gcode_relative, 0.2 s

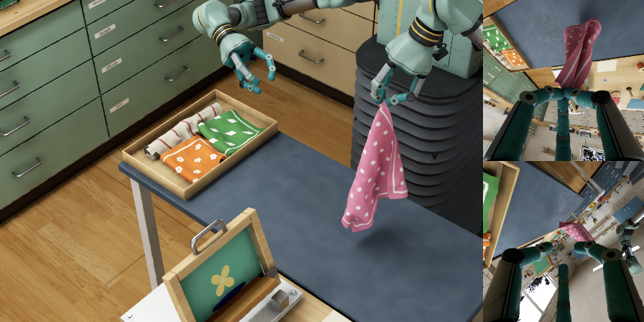R 428 -259 180, 21 91 -35, -15 38 91, 39, tips 0 -27 147, 24 14 147, -24 14 147. L 528 163 384, 34 -28 -90, -18 92 -36, 0, tips 0 9 144, 6 -4 142, -5 -4 142. Base. Camera 1591 826 1324, -53 -53 -66, -68 73 -5

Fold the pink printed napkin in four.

T1 G91 G1 X0.0 Y0.0 Z0.0 A0.0 B0.0 C0.0 S39.1
T2 G91 G1 X-5.7 Y-18.7 Z1.3 A0.4 B0.0 C-1.9 S0.0
